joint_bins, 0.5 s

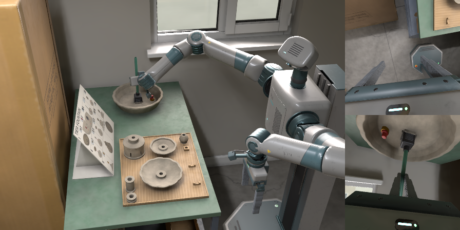R joints 106 44 -129 83 -133 95 -58, 714 -618 175, 17 -89 -43, 98 19 0, 13. L joints 0 116 11 139 116 -77 49, 346 391 233, 0 0 -100, 0 -100 0, 128. Torso joints 643. Base. Camera 757 1366 1321, -10 -81 -58, -99 12 0

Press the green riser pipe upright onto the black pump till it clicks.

124 126 127 125 127 127 130 1 125 130 130 127 128 129 128 255 128 128 128 128
